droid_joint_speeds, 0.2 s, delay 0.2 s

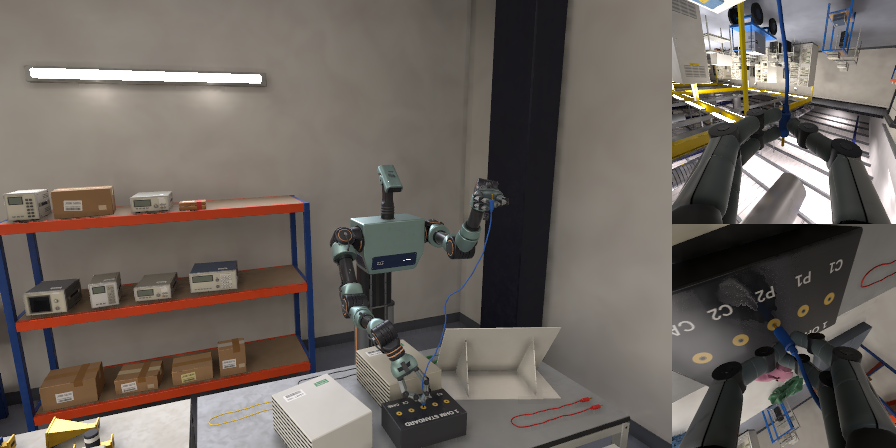R joints 41 6 60 28 -74 -82, 728 -206 128, 46 36 -81, 10 89 45, 0, tips 0 -6 143, 12 15 147, -12 -1 143. L joints 84 -12 66 24 -69 -103, 757 3 751, 82 -57 -9, 57 82 0, 5, tips 0 12 144, 12 -10 146, -12 -11 146. Torso joints 823. Base. Camera 1746 -829 939, -93 31 -19, 32 95 -2

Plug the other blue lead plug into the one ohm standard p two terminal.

[0.00, 0.00, -0.08, 0.01, 0.07, -0.04, 1.00, 0.000, 0.000, 0.000, 0.000, 0.000, 0.000, 0.000, 0.000, 0.000, 0.00, 0.00, -0.01, 0.00, 0.01, 0.00, 1.00, 0.000, 0.000, 0.000, 0.000, 0.000, 0.000, 0.000, 0.000, 0.000, 0.000, 0.000, 0.000, 0.00]
